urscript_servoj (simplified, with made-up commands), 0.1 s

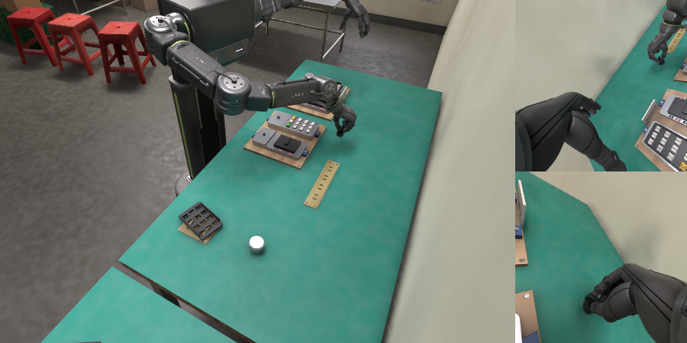R joints 75 0 -90 70 60 -50 26, 545 167 65, 1 0 -100, 63 77 1, 2, tips 13 30 104, 22 44 105, 5 45 105, -8 34 53, -18 33 48. L joints -64 64 92 127 89 -81 10, 328 465 264, 0 0 -100, -100 0 0, 81, tips 13 10 103, 18 -89 104, 3 -90 105, -11 -90 102, -24 -88 86. Torso joints 695. Base. Camera 985 -664 763, -50 48 -72, 69 73 0
right: servoj([1.3114, 0.0016, -1.5743, 1.2218, 1.0487, -0.8736, 0.4589])
right: rq_move(249)
right: set_thumb([0.013, 0.030, 0.104])
right: set_index([0.022, 0.044, 0.105])
right: set_middle([0.005, 0.045, 0.105])
right: set_ring([-0.008, 0.034, 0.053])
right: set_little([-0.018, 0.033, 0.048])
left: servoj([-1.1118, 1.1094, 1.6004, 2.2095, 1.5558, -1.4107, 0.1796])
left: rq_move(0)
left: set_thumb([0.013, 0.010, 0.103])
left: set_index([0.018, -0.089, 0.104])
left: set_middle([0.003, -0.090, 0.105])
left: set_ring([-0.011, -0.090, 0.102])
left: set_little([-0.024, -0.088, 0.086])
set_torso([0.695])
set_base([0.000, 0.000, 0.0000])

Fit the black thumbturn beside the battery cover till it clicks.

right: servoj([1.3318, 0.1956, -1.5850, 1.4956, 1.1805, -0.8644, 0.2628])
right: rq_move(255)
right: set_thumb([0.016, 0.058, 0.090])
right: set_index([0.016, 0.028, 0.098])
right: set_middle([0.004, 0.031, 0.097])
right: set_ring([-0.008, 0.034, 0.051])
right: set_little([-0.017, 0.033, 0.047])
left: servoj([-1.1117, 1.1096, 1.6011, 2.2077, 1.5559, -1.4116, 0.1779])
set_base([0.000, 0.000, 0.0003])
